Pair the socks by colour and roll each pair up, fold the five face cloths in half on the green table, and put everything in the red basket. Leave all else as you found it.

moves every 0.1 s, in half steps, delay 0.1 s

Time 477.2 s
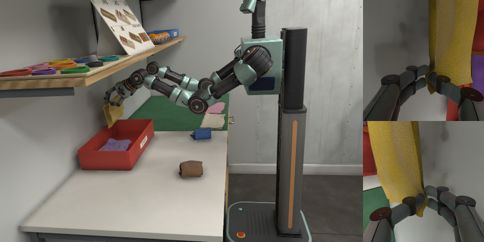C518 R407588670416553504447416509000t500494641i512510646m488511646e531587664 L399588620419553525553585491000t500515644i512501646m488499645e517588585

B500501500
B498509500
B496522501
B494531501
B495529501
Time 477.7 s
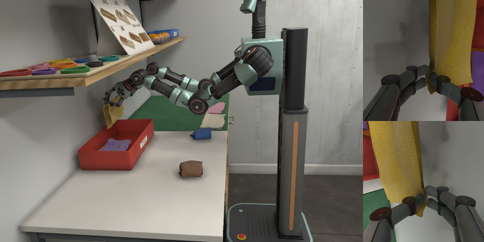C518 R407588666416554504447416509000t500494641i512510646m488511646e531587660 L399588616419553525553585491000t500515644i512501646m488499645e518588581

B497518501
B500512500
B503518500
B505533500
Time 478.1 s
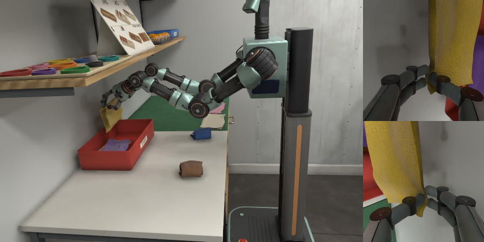C518 R407588655416553504447416508000t500494641i512510646m488511646e530587650 L399588605419553525552585491000t500515644i512501646m488499645e517588571

B506546501
B507555502
B507556502
B506547501
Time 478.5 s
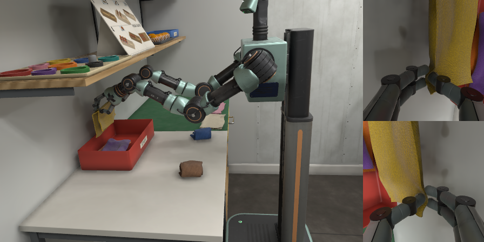C518 R402588639416553503447416508000t500494641i512510646m488511646e525587633 L394588589419553524553585491000t500515644i512501646m488499645e512588554

B505535501
B503518501
hold
hold
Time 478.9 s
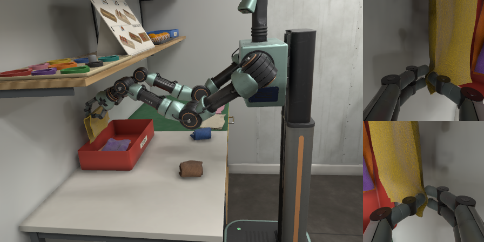C518 R396588622416554504447416508000t500494641i512510646m488511646e520587618 L389588572419553525553585492000t500515644i512501646m488499645e508588539

hold
hold
hold
hold
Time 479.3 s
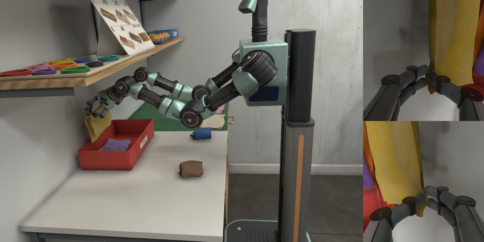C518 R397588624416553503447416508000t500494641i512510646m488511646e520587618 L389588574419553524553585492000t500515644i512501646m488499645e508588539

hold
hold
hold
hold
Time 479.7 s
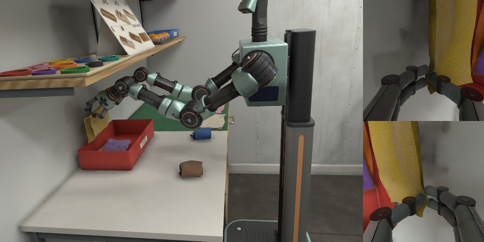C518 R397588623416553503447416508000t500494641i512510646m488511646e520587618 L389588573419553524553585492000t500515644i512501646m488499645e508588539

hold
hold
hold
hold
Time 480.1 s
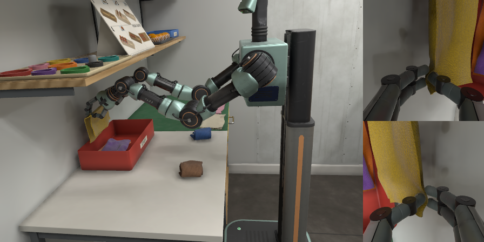C518 R397588623416554503447416508000t500494641i512510646m488511646e520587618 L389588573419553524553585492000t500515644i512501646m488499645e508588539

hold
hold
hold
hold
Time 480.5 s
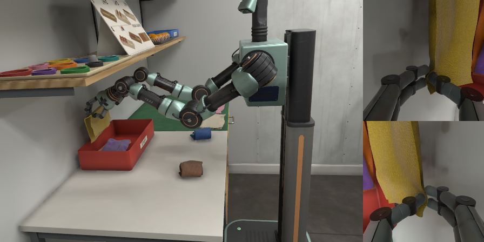C518 R397588623416553503447416508000t500494641i512510646m488511646e520587618 L389588573419553524553585492000t500515644i512501646m488499645e508588539

hold
hold
R506500499500500498500 L506500499500500498500
R511502498499500496500 L511504498499500496500
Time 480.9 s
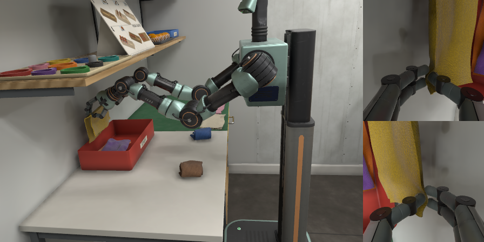C518 R397588623416553503447416508000t500494641i512510646m488511646e520587618 L389588573419553524553585492000t500515644i512501646m488499645e508588539

R519508495497500491500 L519508495497500491500
R525512494498500487500 L525512494496498487500
R532518493499500482500 L532518493495498481500
R536522492498500479500t500517491 L536520494496498479500
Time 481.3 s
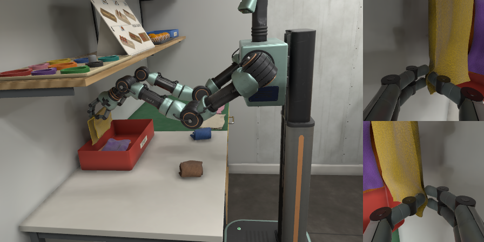C518 R401591622420560503441420509000t500494641i512510646m488511646e521588618 L393591573423560523559580491000t500515644i512501646m488499645e508588540

R536524492496500477500i500483492 L536522492496498479500
R536524494496500477500 L536524492496498479500
R534522494498502477500 L534524492496500477500
R534524492498502477500 L534524494496500477500
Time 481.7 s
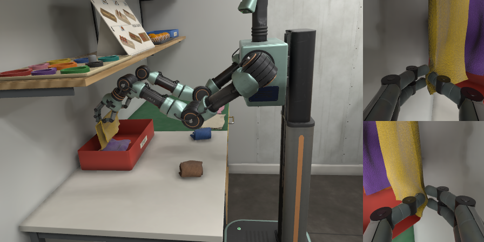C518 R408597621431572501428431511000t500494642i512510646m488511646e521588617 L400597571433572520571569489000t500515644i512501646m488499645e509589540

R534524492496500477500i500482491 L534524492496498477500
R536526494496500477500 L536524494496500477500
R535526496496500477500 L536524494496500477500
R533526496498500477500 L534524494496500477500
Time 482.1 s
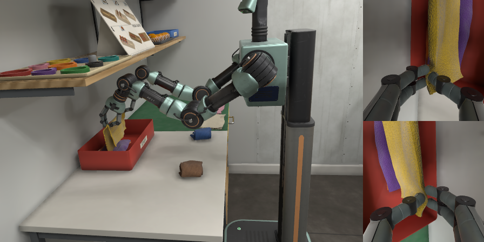C518 R414602619442581500419442513000t500494642i512510646m488511646e521588616 L407602570444581518581558488000t500515644i512501646m488499645e509588540

R531526495498500477500 L532526493496500477500
R527528497496500477500 L527530495496500477500
R521532498497500483500t500518490m500481491 L521534498497500481500
R516536499498500489500 L516536499498500487500
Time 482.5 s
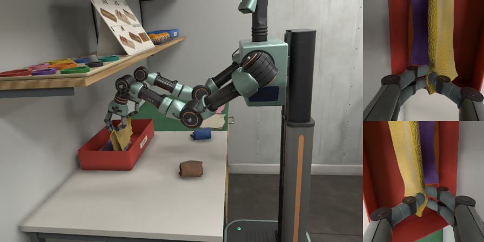C518 R421609618458591498410458514000t500494642i512510646m488511646e520587617 L414609569460591515590542486000t500515644i512501645m488499645e508588540

R513540498 L511538498
R506540499 L506542499500500500500
R496538501501498504500 L496540499501500506500
R485536503502500511500 L486538501500500510500
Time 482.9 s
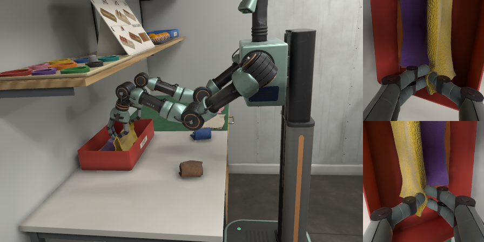C518 R423618618460592497409461514000t500494642i512510646m488511646e522589617 L415618568463592515591539486000t500515644i512501645m488499645e509590539

R479536504502500513500 L477534502502500513500
R475534504502500513500 L475532504502500513500
R473530503502500513500 L475532504502500513500
R473530505501500514500 L473532503501500514500
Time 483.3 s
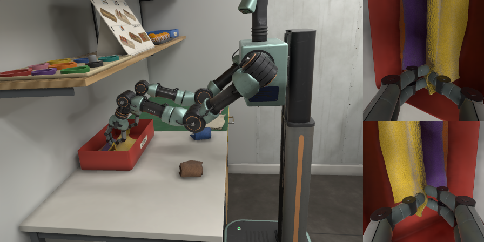C518 R417626619453588498413453514000t500494642i512510646m488511646e523591618 L410626569456588515588546487000t500515644i512501645m488499645e511592538

R473528505503500517500 L471528505503500517500
R473528505503500517500 L471526505503500517500
R471526505503500517500 L471526505503500517500
R468524507503500519500 L469524505503502519500
